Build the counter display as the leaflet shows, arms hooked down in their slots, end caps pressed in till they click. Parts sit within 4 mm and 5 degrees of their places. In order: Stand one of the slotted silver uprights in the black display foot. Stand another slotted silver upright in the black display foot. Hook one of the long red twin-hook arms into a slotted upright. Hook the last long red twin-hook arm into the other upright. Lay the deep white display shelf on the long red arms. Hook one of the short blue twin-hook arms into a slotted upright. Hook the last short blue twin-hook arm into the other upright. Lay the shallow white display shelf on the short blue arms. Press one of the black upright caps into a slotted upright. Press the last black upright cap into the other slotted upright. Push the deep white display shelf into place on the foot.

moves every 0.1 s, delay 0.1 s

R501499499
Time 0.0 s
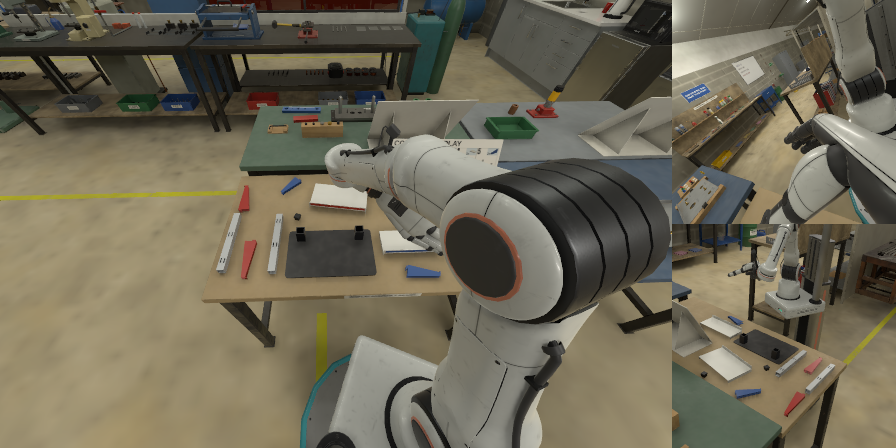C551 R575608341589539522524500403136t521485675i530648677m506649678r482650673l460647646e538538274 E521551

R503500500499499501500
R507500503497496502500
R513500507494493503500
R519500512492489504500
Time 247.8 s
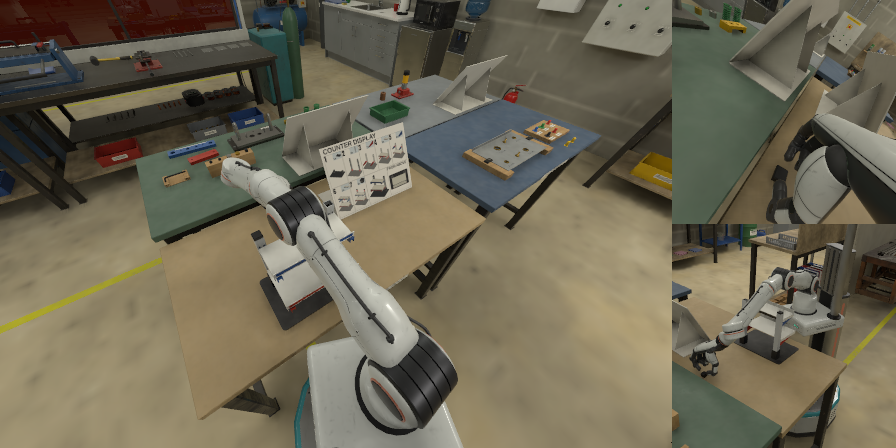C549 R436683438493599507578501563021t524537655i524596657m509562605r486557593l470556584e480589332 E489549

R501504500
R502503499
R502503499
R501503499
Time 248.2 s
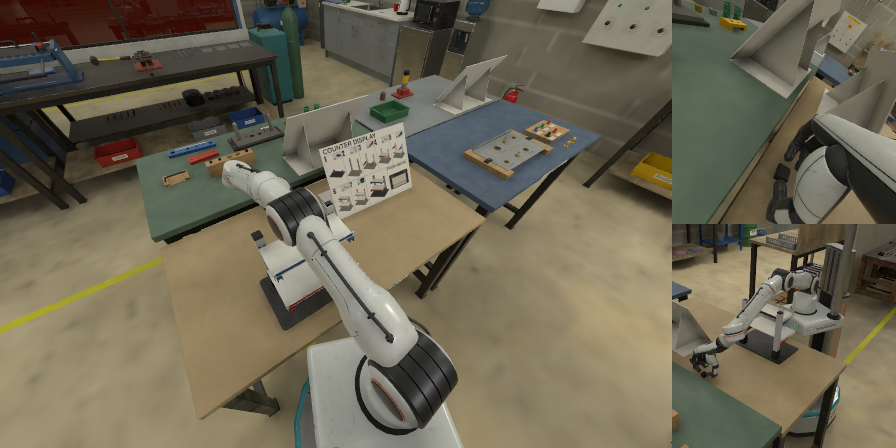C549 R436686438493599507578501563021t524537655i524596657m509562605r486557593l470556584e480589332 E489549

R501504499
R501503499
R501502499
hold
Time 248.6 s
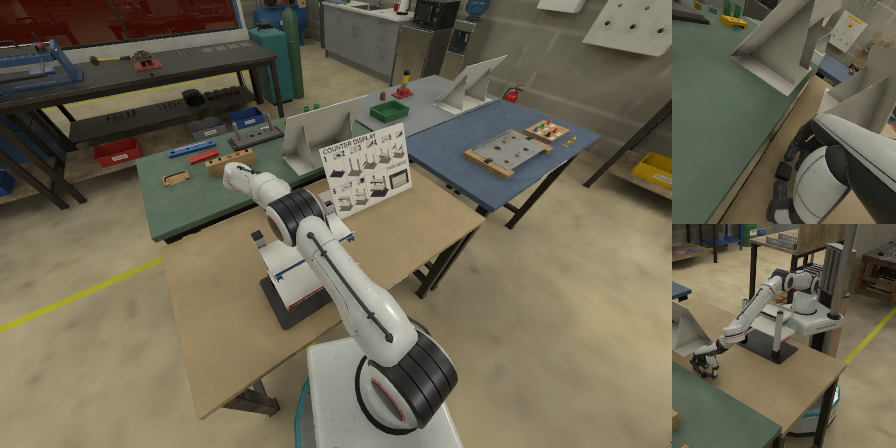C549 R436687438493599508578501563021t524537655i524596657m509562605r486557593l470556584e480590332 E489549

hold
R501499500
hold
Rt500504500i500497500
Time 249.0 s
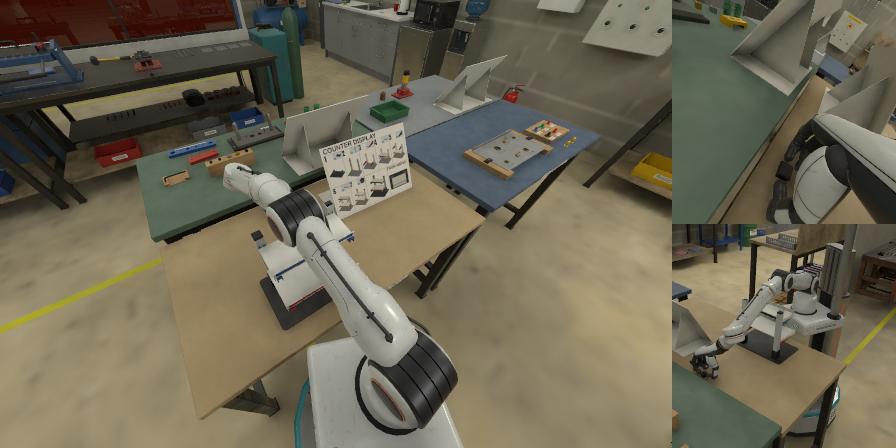C549 R436688439493599507578501563021t524537655i524596657m509562605r486557593l470556584e480591333 E489549

Rt500510500i501491500
Rt500505500i501495500
Rt500502498i500498498m500500499r500500499l500500499
Rt500505497i500496497m500500496r500501496l500500496
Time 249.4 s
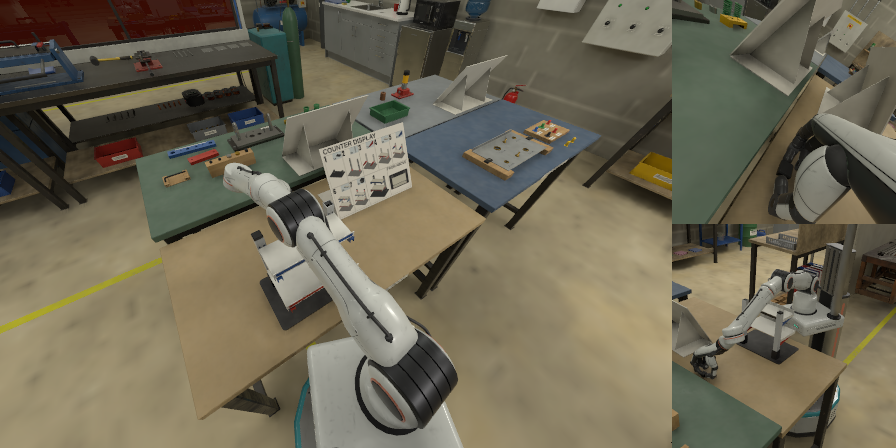C549 R436688439493599508578501563011t524544655i525590656m509562605r486557593l470556584e480591332 E489549

Rt501509496i501492496m500499495r500500496l501501496
Rm500500495r500500496l501501496
Rt501508498i501492498m500500495r500500496l501501496
Rm500500496r500501496
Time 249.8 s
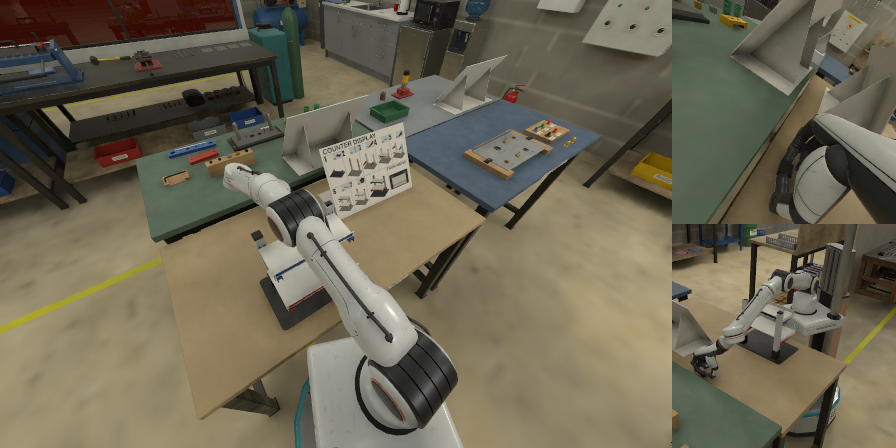C549 R436688439493599508578501563007t525547653i525588655m509562598r486557587l470557579e480591332 E489549

Ri502491497m500500496r500501496l500501497
Rt501509497i502491496m500500496r500501496l500501497
Rm500500496r499501496l500501497
Ri501491496m500500496r499501497l500501497
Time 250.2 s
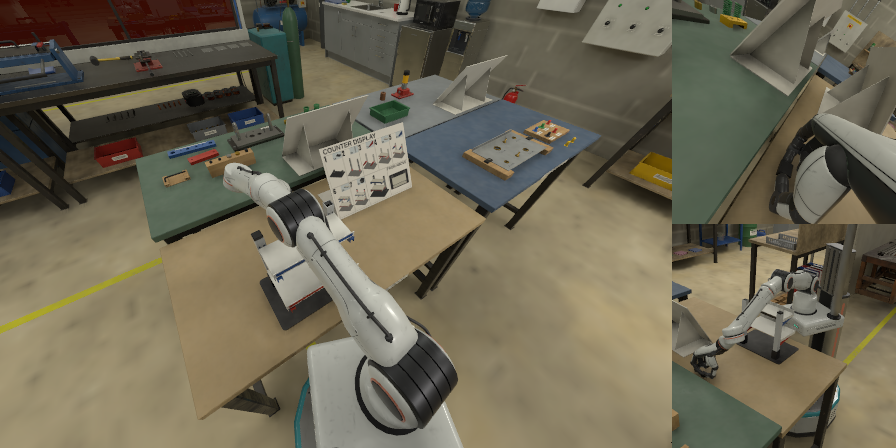C549 R436688439493599508578501563006t525547654i526588656m509562593r486558582l470558575e480591332 E489549

hold
R501497499m500502498r500502498l500501498
R501495499
R502490498
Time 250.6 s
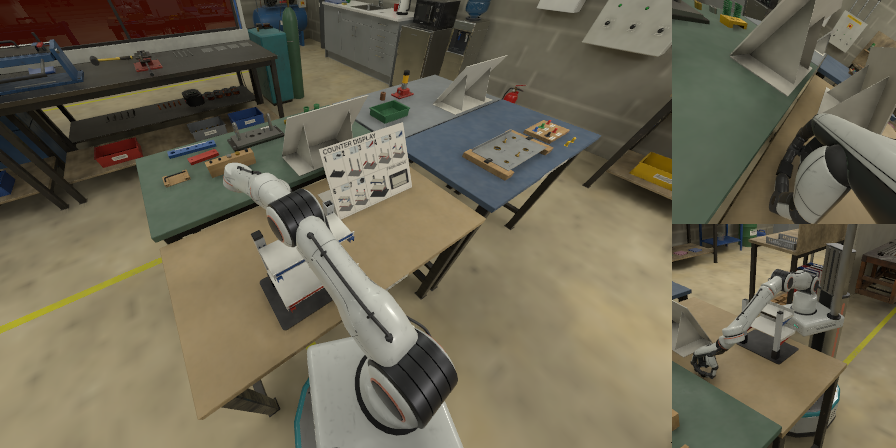C549 R436687439493599508578501563007t525547654i525588656m509563590r486560580l469559572e480590332 E489549

R503486497
R507478494499500499500
R511472489498501499500
R517466483498502499500
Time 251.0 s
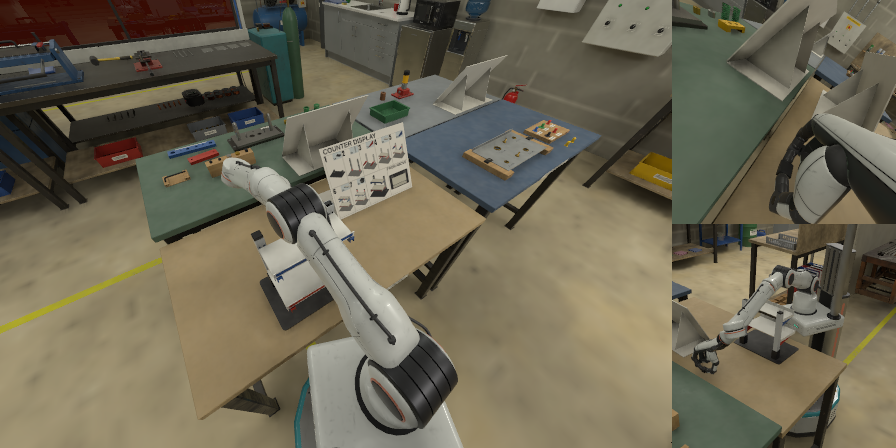C549 R439679436494600507578501563007t525547654i525588656m509564590r486560580l469560572e482583330 E489549

R522463478498502498500
R525462474498501498500
R527463472497501498500
R528463471497502498500
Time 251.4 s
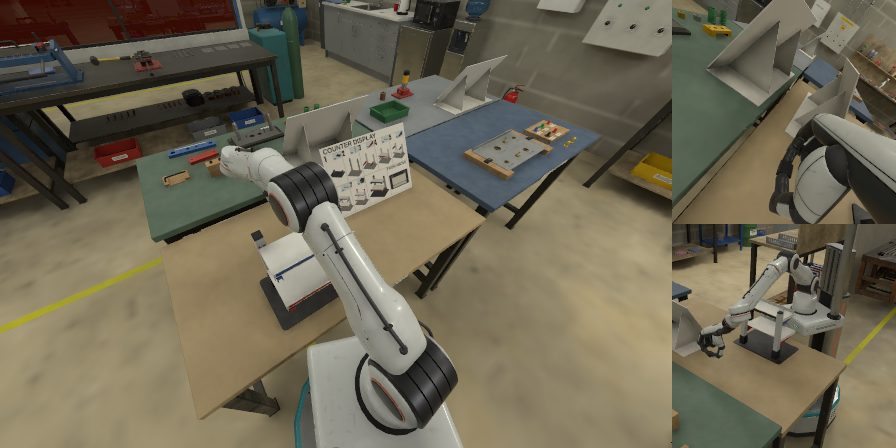C549 R449663425495600505579501561007t525547654i525588656m509564590r486560580l469560572e489564322 E489549

R528463471498502498500
R528463470
R528463470499501498500
R528464470
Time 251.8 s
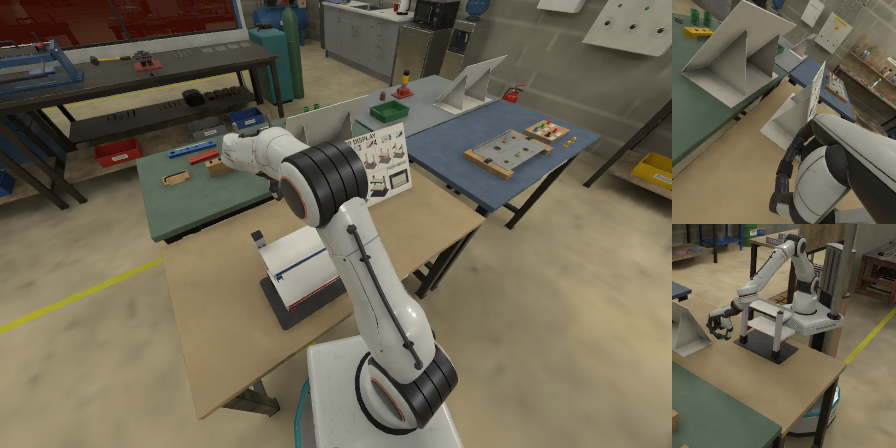C549 R460648413497600504580500560007t525547654i525588656m509564590r486560580l469560572e499548310 E489549

R528464470499501498500
R529465470500501499500
R529465468
R529466467501501499500
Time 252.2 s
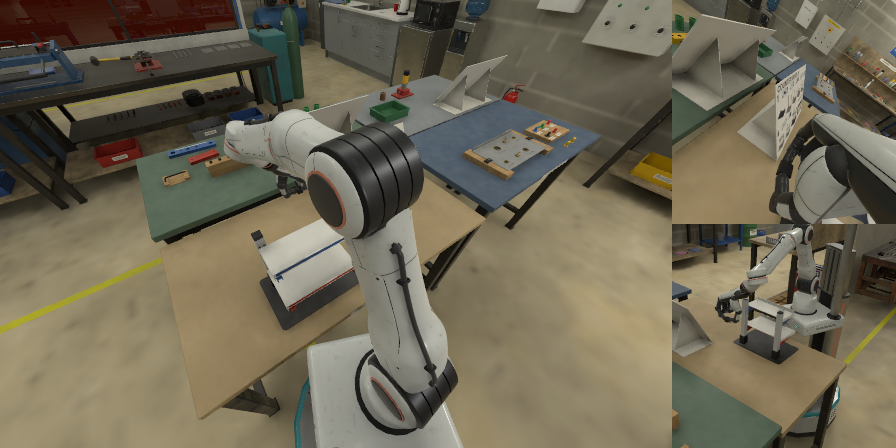C549 R472633400497600505581499559007t525547654i525588656m509564590r486560580l469560572e511537296 E489549

R530467467501501499500
R530471466501501500500
R531474465501502501500
R530480465501502500500
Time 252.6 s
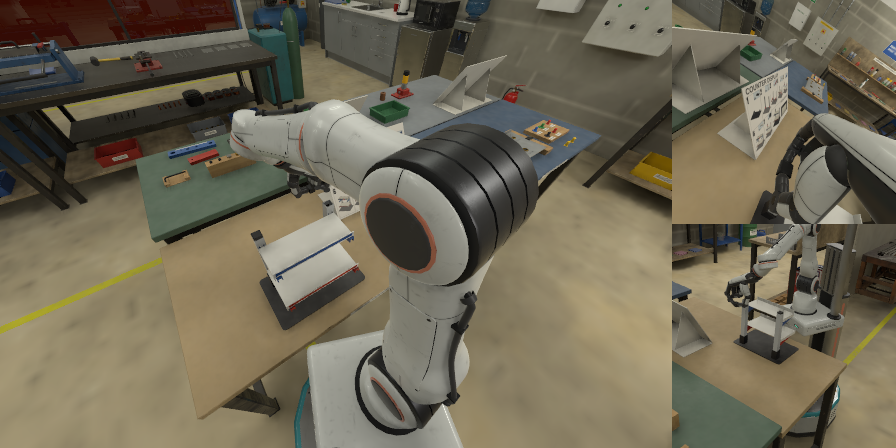C550 R484621384496600509582498558007t525547654i525588656m509564590r486560580l469560572e524531276 E489549

R527488468501501500500
R520497476501501500500
R515501483
R508504491
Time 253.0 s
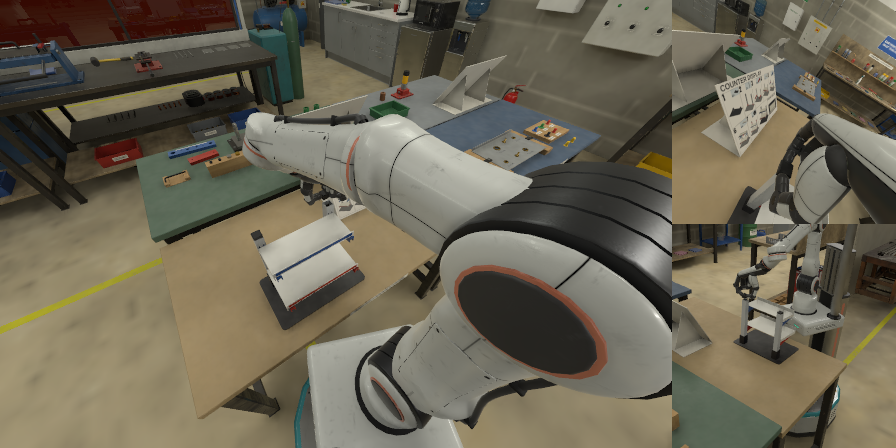C549 R493619374495599512582498557007t525547654i525588656m509564590r486560580l469560572e533530265 E489549

R504505496
hold
hold
hold
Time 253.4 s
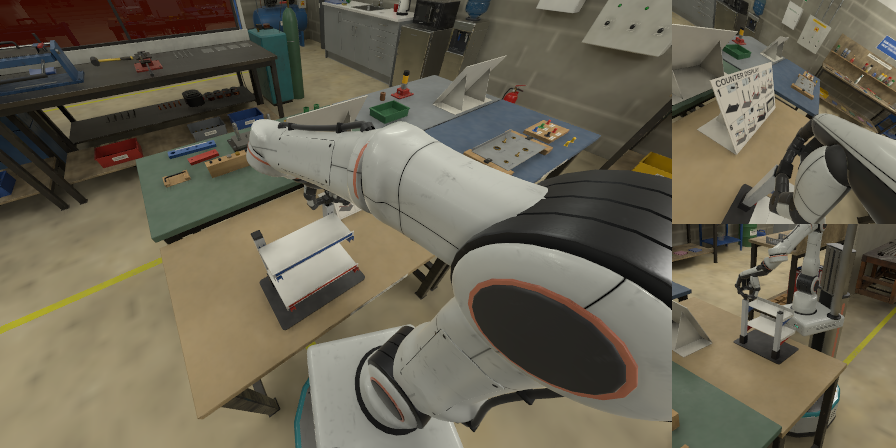C550 R494620372496599511582497557007t525547654i525588656m509564590r486560580l469560572e533530264 E489549

R501501500
R501503501
R501504501
R501503500
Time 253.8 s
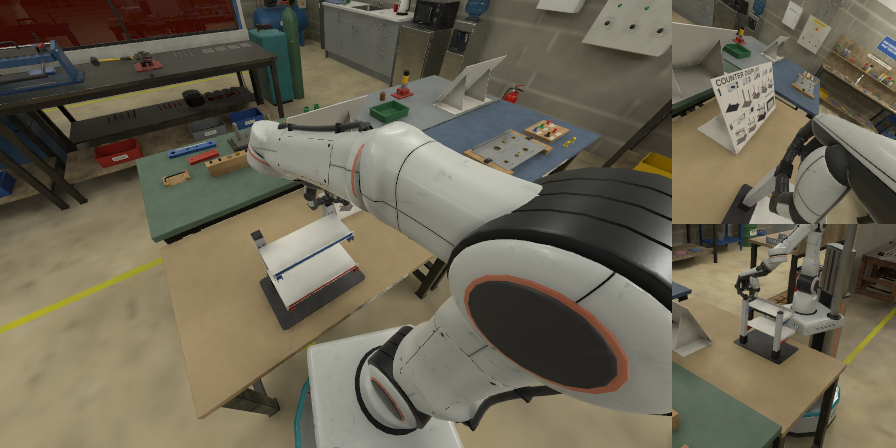C549 R494622373496599511582497557007t525547654i525588656m509564590r486560580l469560572e533530265 E489549

R501502499
R501502499
R501502500
R501502500
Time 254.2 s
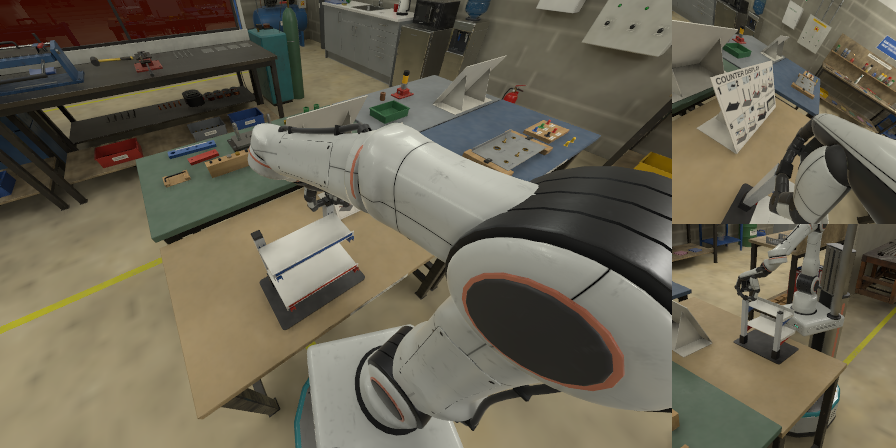C550 R494623373496599511582497557007t525547654i525588656m509564590r486560580l469560572e533530265 E489549

R501502500
R501503500
hold
R501499500
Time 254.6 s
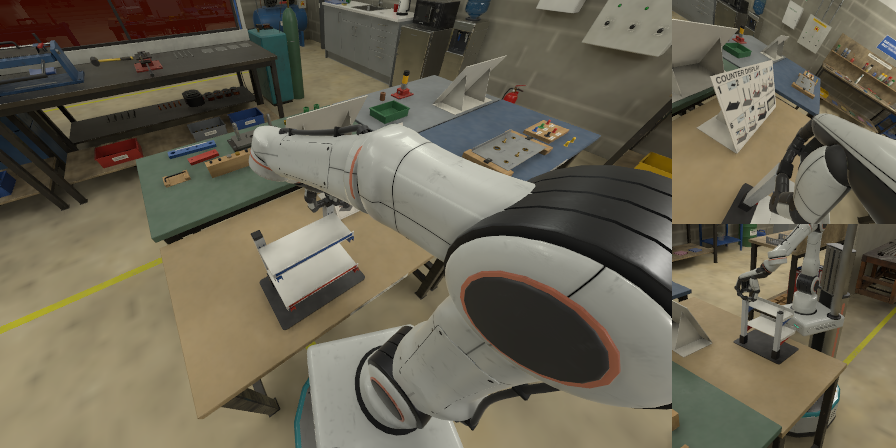C549 R494623373496599511582497557007t525547653i525588656m509564590r486560580l469560572e533530265 E489549

hold
hold
hold
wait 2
R500497499
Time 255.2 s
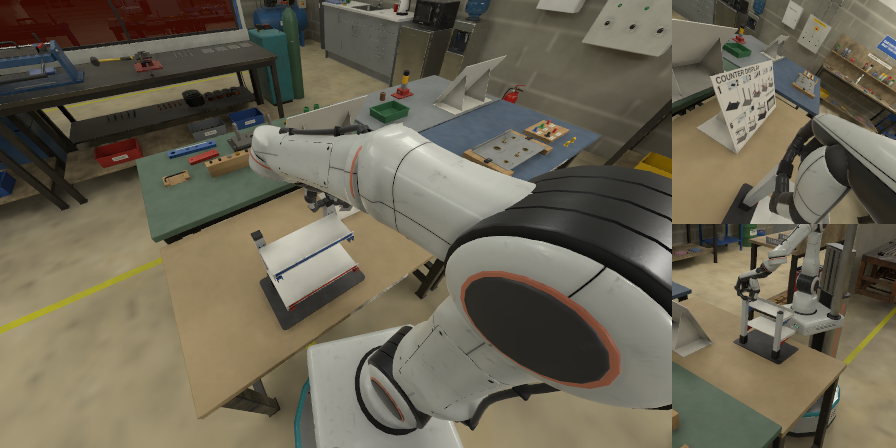C549 R494623373496599511582497557007t525547654i525588656m509564590r486560580l469560572e533530265 E489549

R500495499
R501493500
R501493500
hold
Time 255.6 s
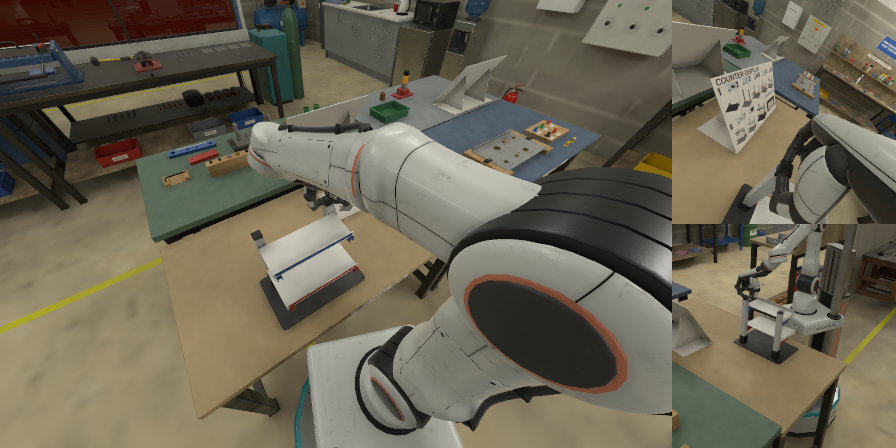C550 R494621373496599511582497557007t525547654i525588656m509564590r486560580l469560572e533530265 E489549

hold
hold
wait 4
R501501499
R501503499500501502500
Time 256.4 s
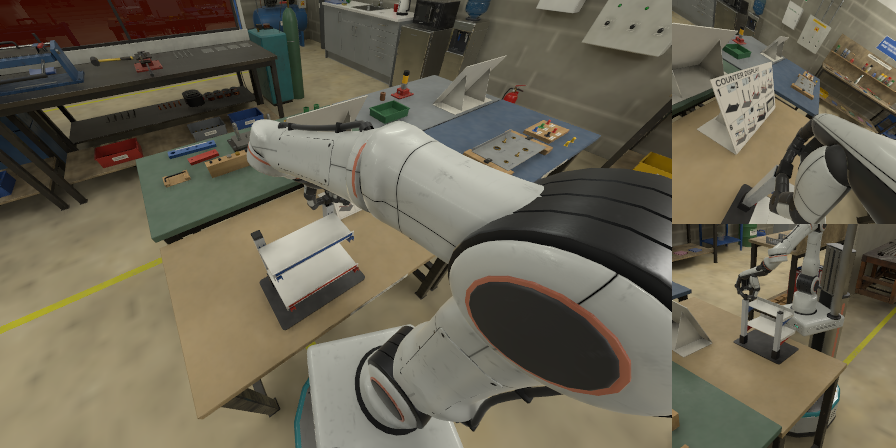C550 R494621373496599511582497557007t525547654i525588656m509564590r486560580l469560572e533530265 E489549

R501504499
R501503500
R501502500
R501502500
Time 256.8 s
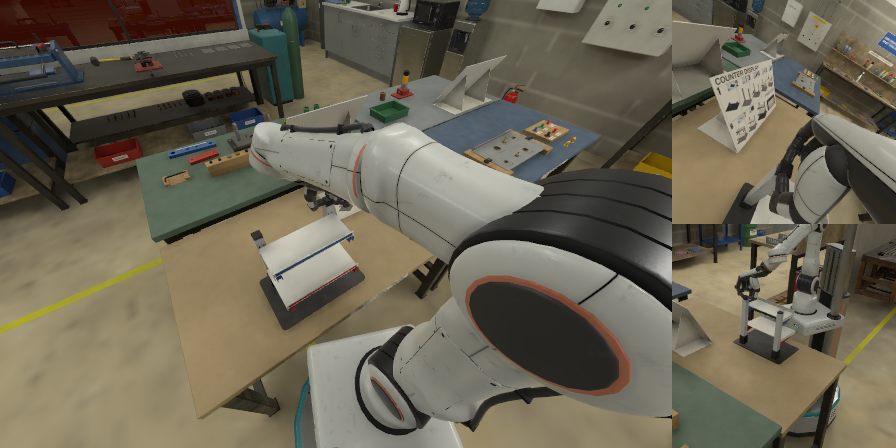C549 R494622373494599511583499556007t525547654i525588656m509564590r486560580l469560572e533530265 E489549

R501502499
R501503499
R501502500
R501502500
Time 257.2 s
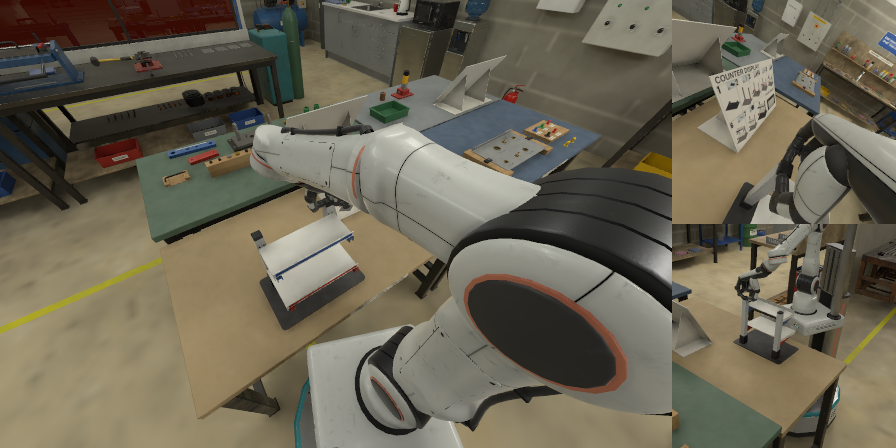C550 R494624372494599511583499556007t525547654i525587655m509564590r486560580l469560572e533530265 E489549

R500502500
R501499500
hold
hold
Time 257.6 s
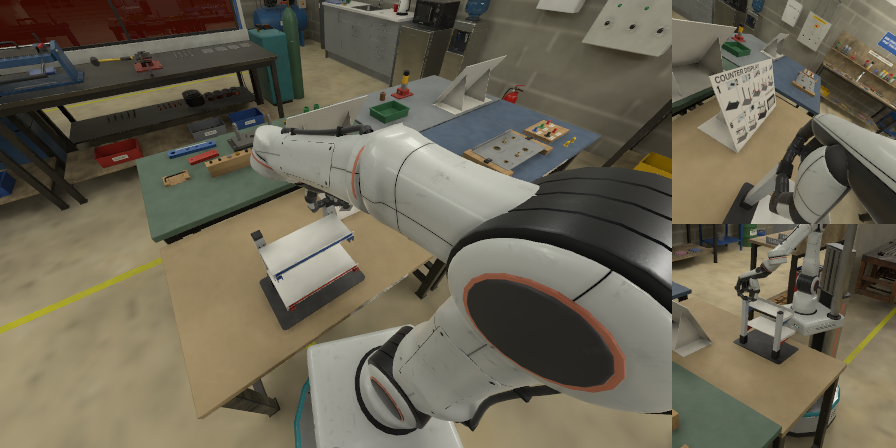C549 R494624373494599511583499556007t525547654i525587655m509564590r486560580l469560572e533530265 E489549

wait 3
R500497499
R500494499
R501492500
R501493500
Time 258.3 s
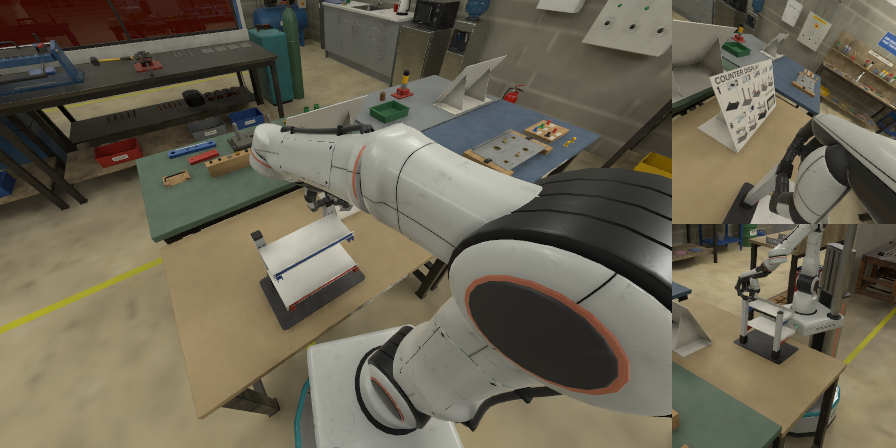C550 R494622372494599511583499556007t525547654i525588656m509564590r486560580l469560572e533530264 E489549

hold
hold
hold
hold
R501501500
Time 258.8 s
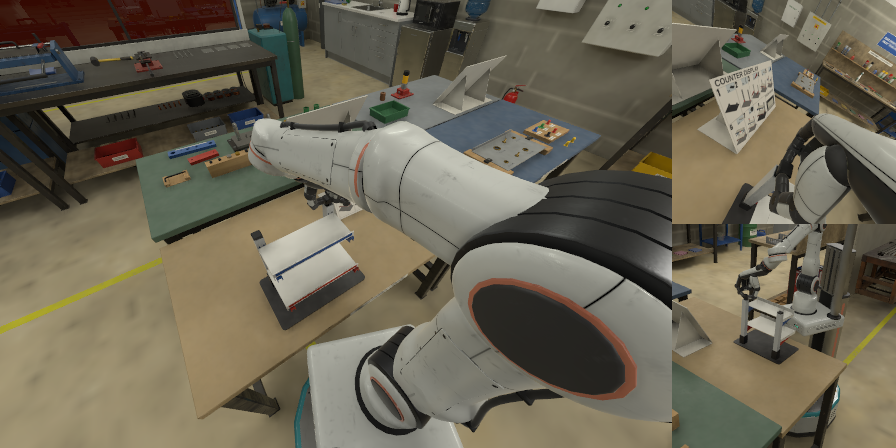C550 R494621372494599511583499556007t525547654i525588656m509564590r486560580l469560572e534530264 E489549

R502503500
R502503500
R501502499500500501500
R501502499
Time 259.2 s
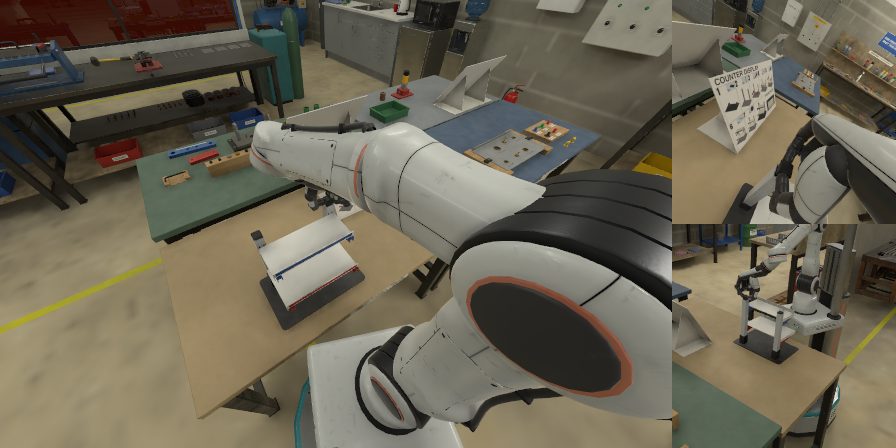C550 R494622372494599511583499556007t525547654i525588656m509564590r486560580l469560572e533530264 E489549

R501502500
R501502500
R501502500
R501503500
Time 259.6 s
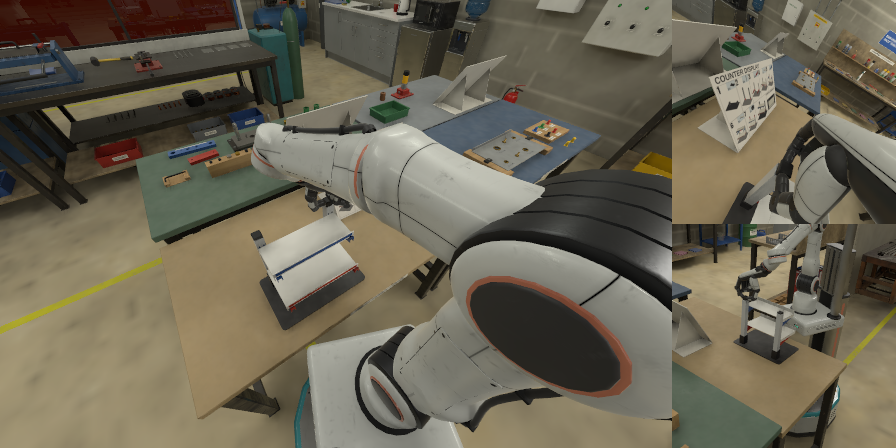C550 R494623372493599511583500556007t525547654i525588656m509564590r486560580l469560572e533530264 E489549

hold
R501499500
hold
hold
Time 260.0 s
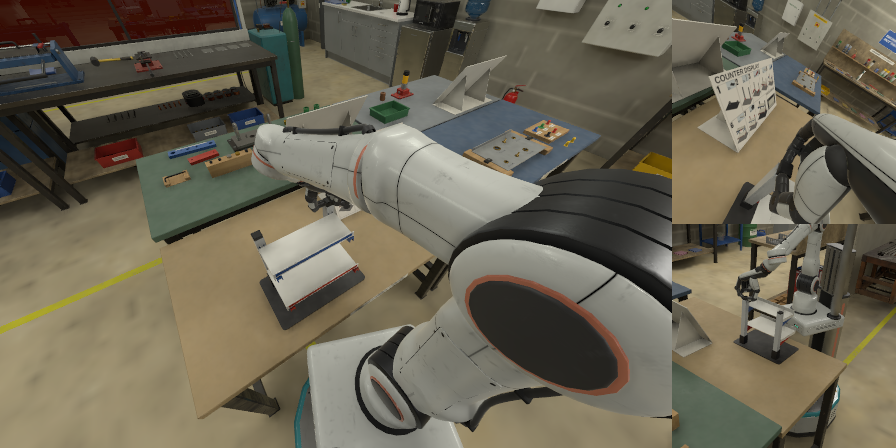C549 R494623373493599511583500556007t525547654i525588656m509564590r486560580l469560572e533530265 E489549

hold
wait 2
R501497499
R501494499
R500492500
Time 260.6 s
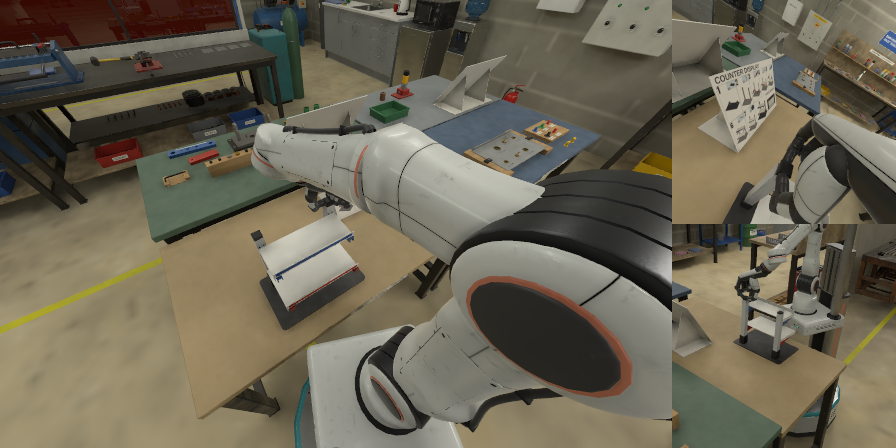C550 R494622372493599511583499556007t525547654i525588656m509564590r486560580l469560572e534530264 E489549

R500494500
R501496499
hold
hold
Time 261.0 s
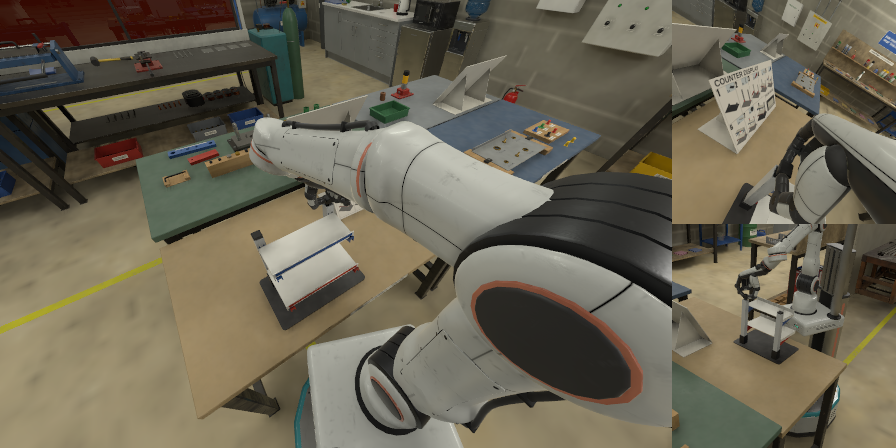C550 R494620372493599511583499556007t525547654i525588656m509564590r486560580l469560572e534530264 E489549

hold
R500501500
R499503500
R499504500
R500503500
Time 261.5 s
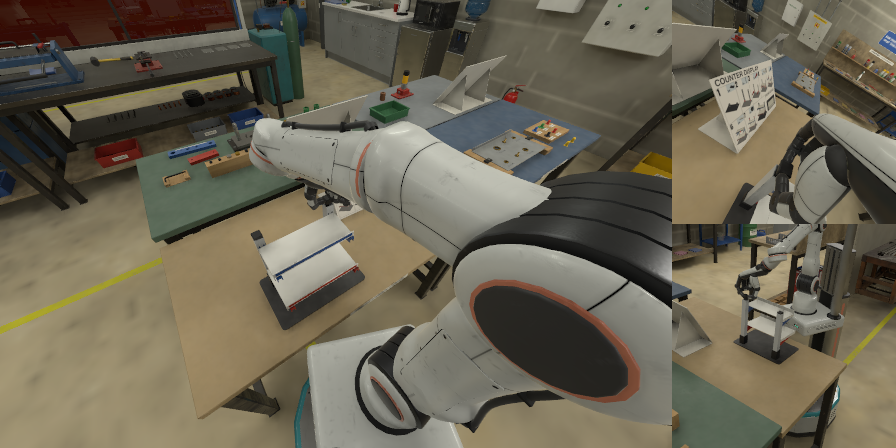C549 R493621372493599511583499556007t525547654i525588656m509564590r486560580l469560572e533530264 E489549

R501502500
R501502499
R501502499
R501502500
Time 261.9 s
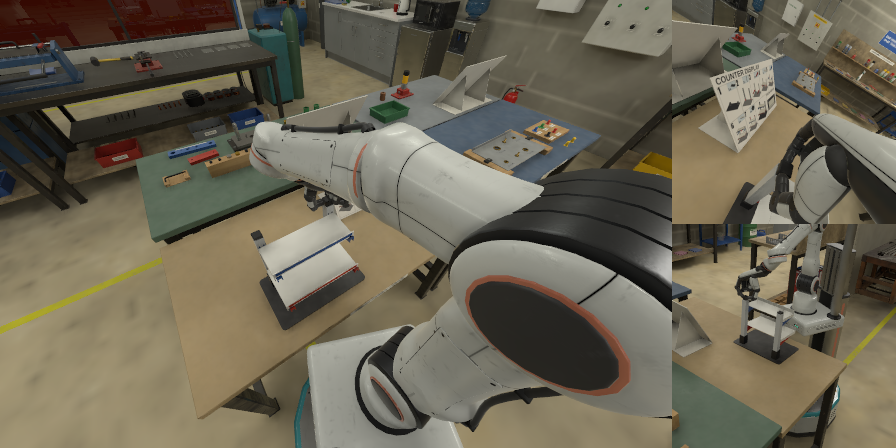C550 R493623372493599511583499556007t525547654i525588656m509564590r486560580l469560572e533530265 E489549

R500502500
R500503500
R501499500
R501499500
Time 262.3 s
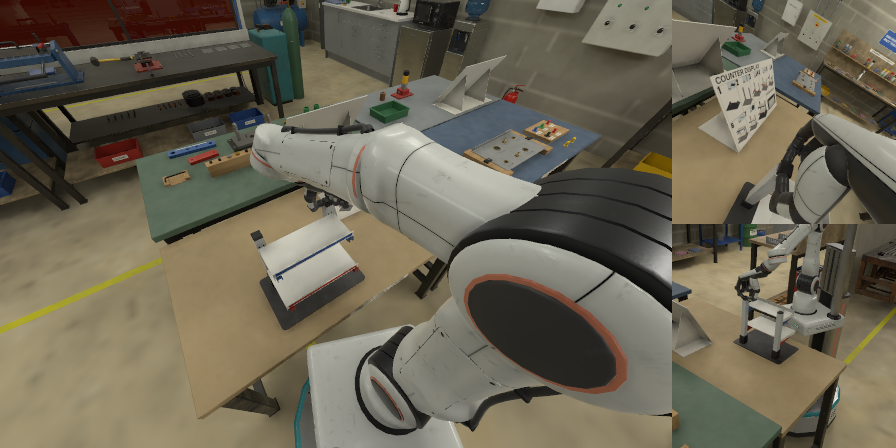C549 R493624373493599511583500556007t525547654i525588655m509564590r486560580l469560572e533530265 E489549

hold
hold
hold
hold
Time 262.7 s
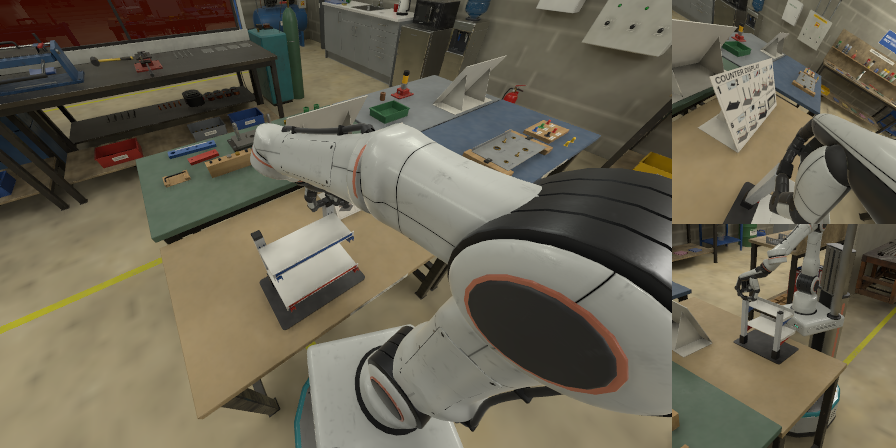C549 R494623373493599511583500556007t525547654i525588656m509564590r486560580l469560572e533530265 E489549

R500497499
R500494499
R500492500
R501494500
R501496500
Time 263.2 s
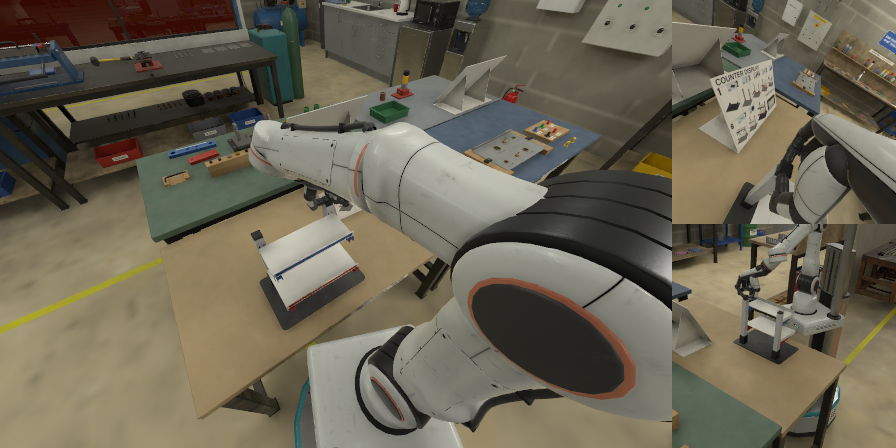C550 R493621373493599511583499556007t525547654i525588656m509564590r486560580l469560572e534530264 E489549

hold
hold
hold
R502501500
R503503500499500499500
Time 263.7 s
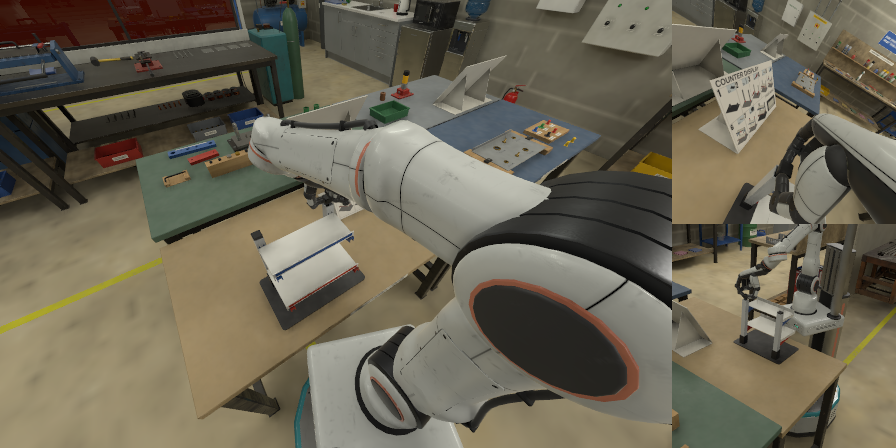C550 R493620373493599511583499556007t525547654i525588656m509564590r486560580l469560572e534530264 E489549

R503504500
R502503500
R501502499
R501502499
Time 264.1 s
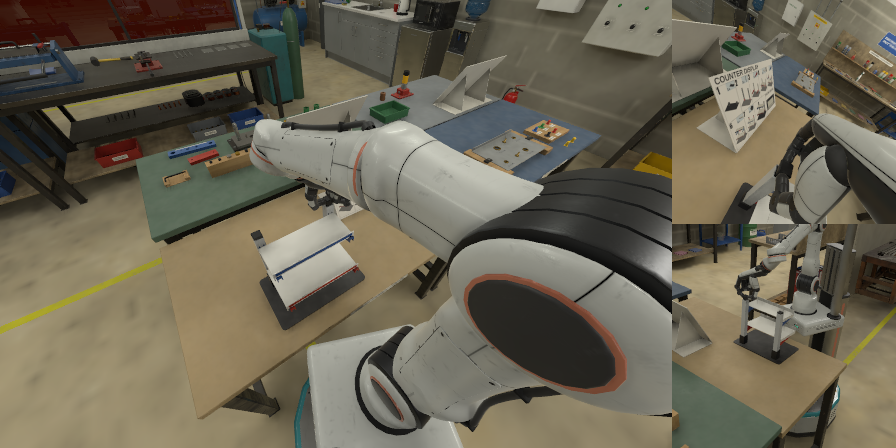C550 R494622373494599510583499556007t525547654i525588656m509564590r486560580l469560572e533530265 E489549

R501502500
R501502500
R501502499
R501503499
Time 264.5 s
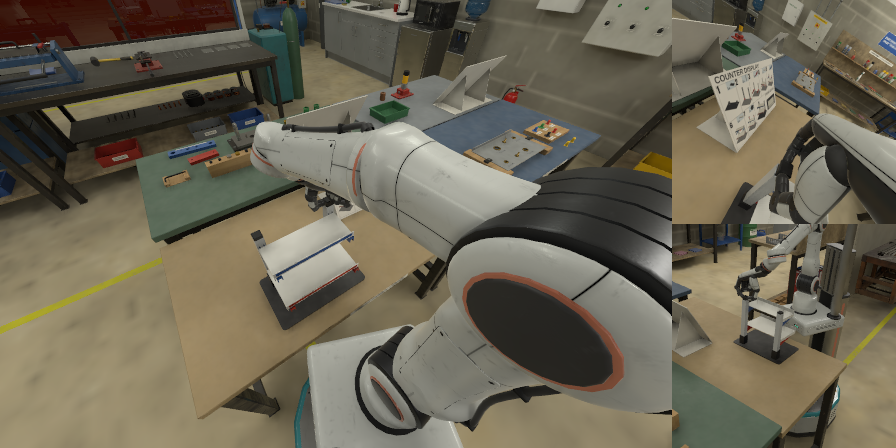C550 R494623373494599510583499556007t525547654i525587656m509564590r486560580l469560572e533530265 E489549

R501503500
hold
R501499500
hold
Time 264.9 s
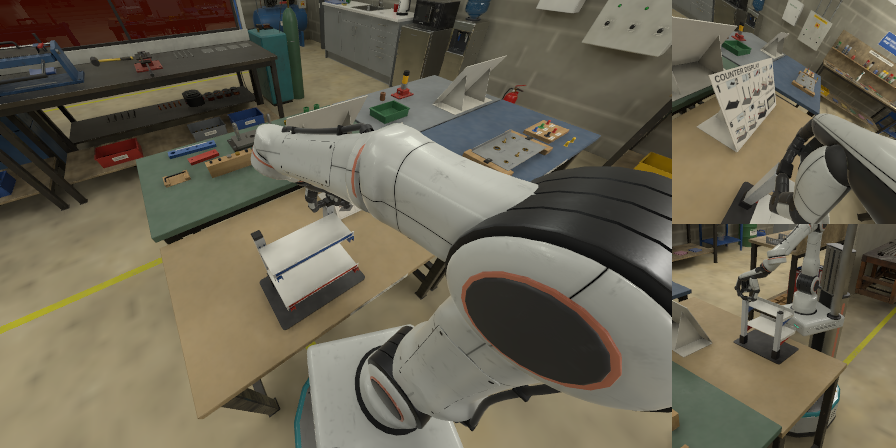C549 R494624373494599510583499556007t525547653i525588656m509564590r486560580l469560572e533530265 E489549

hold
hold
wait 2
R501497500
R501494500
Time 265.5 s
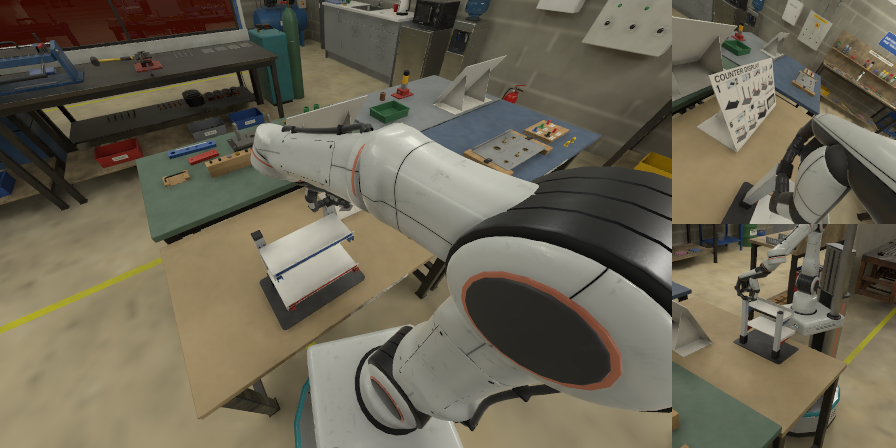C549 R494623373494599510583499556007t525547654i525588656m509564590r486560580l469560572e533530265 E489549

R501492500
R501493499
hold
R501498500
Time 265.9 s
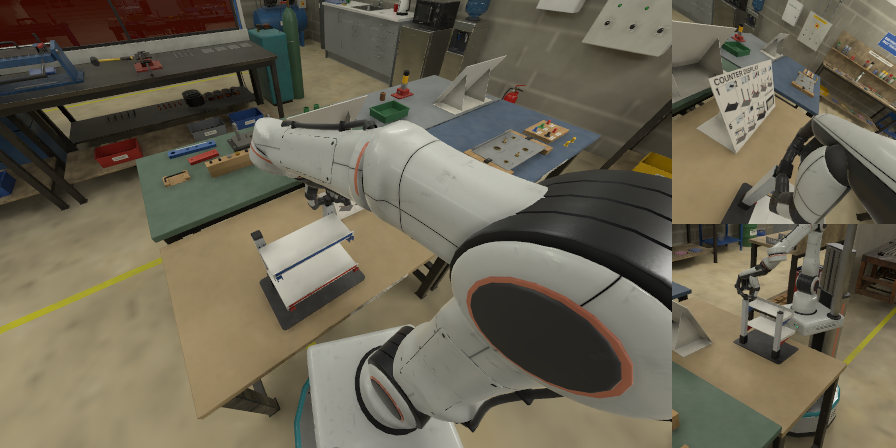C550 R494621372494599510583499556007t525547654i525588656m509564590r486560580l469560572e534530264 E489549

hold
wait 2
R499501500
R497503500501500500500
R497503500
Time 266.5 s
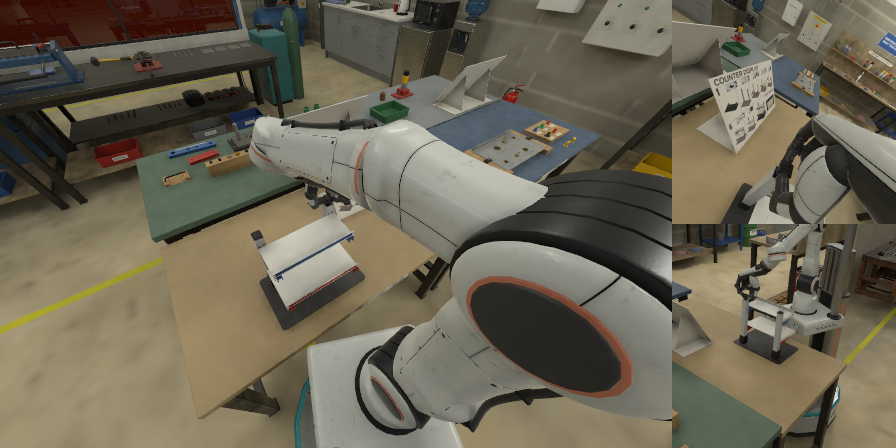C550 R494621373494599510583499556007t525547654i525588656m509564590r486560580l469560572e533530265 E489549

R500503499
R501502499
R501502500
R500502500
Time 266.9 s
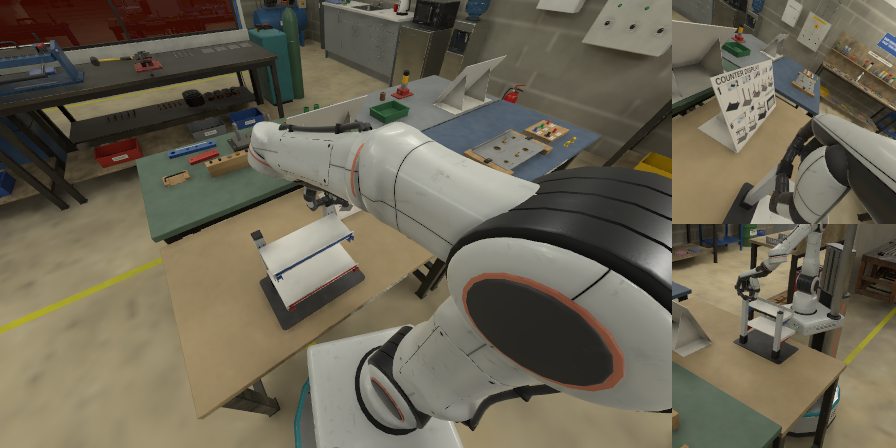C550 R493622373494599511583499556007t525547654i525588656m509564590r486560580l469560572e533530265 E489549

R501502500
R501499500
hold
hold
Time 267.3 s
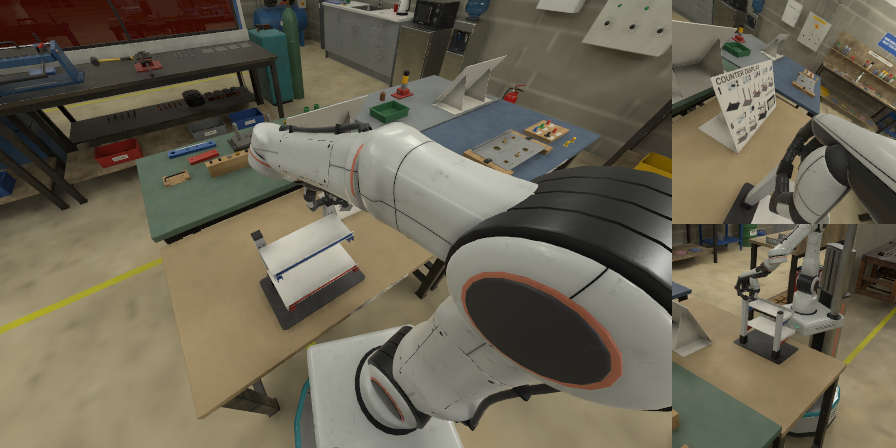C549 R493622373494599511583499556007t525547654i525588656m509564590r486560580l469560572e533530265 E489549

hold
R501500499
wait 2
R501498500
R501496500
R500495499
